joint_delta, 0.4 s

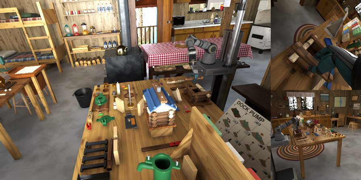R joints 0 64 73 81 -52 56 -20, 401 384 965, 0 -21 -98, 0 98 -21, 22, tips 13 21 104, 17 55 106, 4 56 105. Torso joints 581. Base. Camera 997 1500 1545, -6 -87 -49, -99 11 -6

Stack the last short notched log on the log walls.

R485524483488496488496485t501514497i500491497m500495498
